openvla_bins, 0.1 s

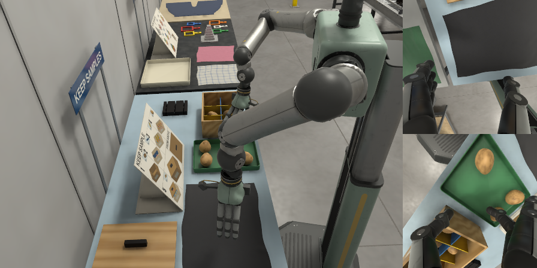R 178 -54 1550, -5 86 50, -69 33 -65, 63, tips 0 -41 145, 23 101 131, 0 40 146, -23 101 130. L 93 246 1029, 6 80 60, 23 -60 77, 126, tips 0 76 145, 23 -74 147, 0 -74 147, -23 -74 147. Base. Camera 1052, -5 -80 -60

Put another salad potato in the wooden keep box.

131 140 114 128 128 128 131 128 128 128 128 128 128 128 129 128 128 128 128 128 128 128 128 128 128 255 128 128 128 128 128 128 128 128 128 128 128 128 128 128 128
